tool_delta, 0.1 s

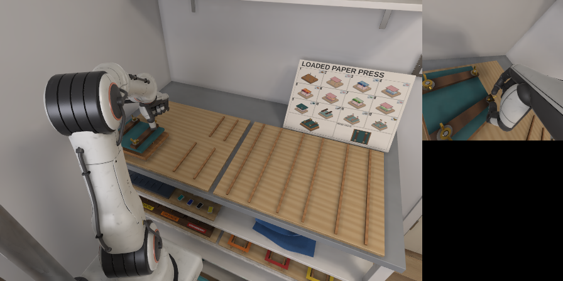R -276 655 874, 1 100 4, -9 -4 100, 10, tips 19 44 154, 26 86 157, 9 63 90, -15 61 80, -32 60 73. Base. Camera 742, -3 66 75, 100 5 0

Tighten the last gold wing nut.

R507498484500500490504t503497500i499506499m500499509r500497507l502496508 B500500500
